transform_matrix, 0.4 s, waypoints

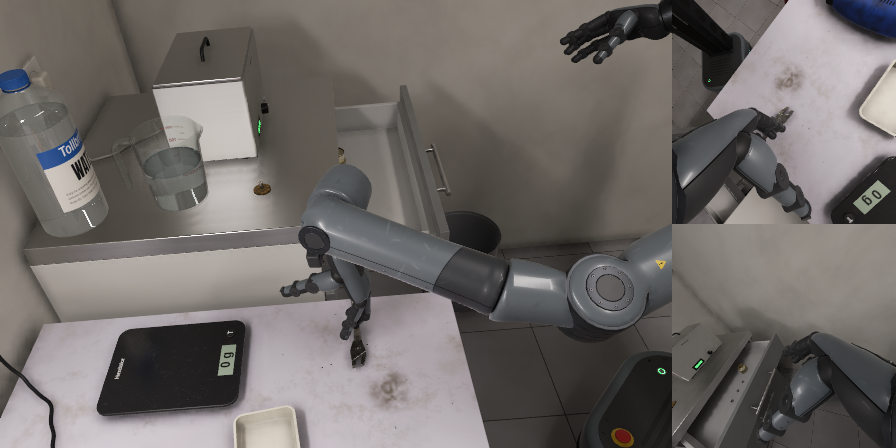R 461 -29 298, 46 70 -54, 75 -63 -18, 96, tips 17 -13 122, 29 106 124, 6 107 125, -18 107 121. L 553 619 82, 55 37 -75, 62 42 66, 96, tips 17 13 122, 29 -106 123, 6 -107 125, -18 -107 121. Camera 66 1024 768, 56 -53 -63, -73 -68 -8
right matrix: 0.470 0.751 0.464 0.461 0.320 -0.635 0.704 -0.029 0.823 -0.182 -0.538 0.298; gripper: 0.096; thumb: 0.017 -0.013 0.122; index: 0.029 0.106 0.124; middle: 0.006 0.107 0.125; ring: -0.018 0.107 0.121
left matrix: -0.555 0.623 0.552 0.553 0.832 0.417 0.366 0.619 -0.002 0.662 -0.749 0.082; gripper: 0.096; thumb: 0.017 0.013 0.122; index: 0.029 -0.106 0.123; middle: 0.006 -0.107 0.125; ring: -0.018 -0.107 0.121

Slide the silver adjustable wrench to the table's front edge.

right matrix: 0.469 0.752 0.464 0.461 0.320 -0.634 0.704 -0.029 0.823 -0.182 -0.538 0.298
left matrix: -0.563 0.612 0.555 0.561 0.826 0.425 0.370 0.630 -0.009 0.667 -0.745 0.052
